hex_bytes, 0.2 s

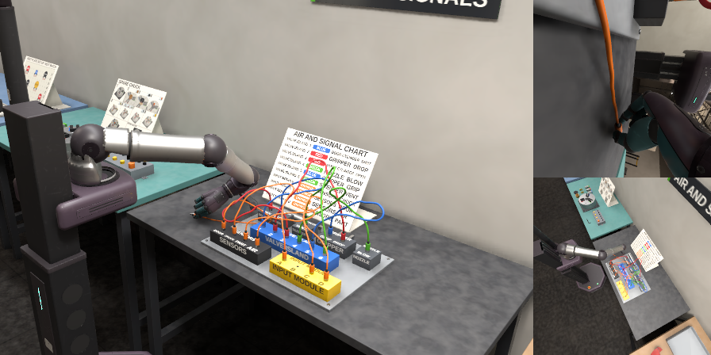R -236 914 1736, -71 62 32, -42 -1 -91, 3, tips 15 35 124, 15 61 126, 6 44 74, -10 40 66, -22 39 60. Base. Camera 1726, 1 40 92, 100 -2 0

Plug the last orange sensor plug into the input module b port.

800800800800800800FFF7F77FC7F68017E97F2800800800800800800800800800800800800
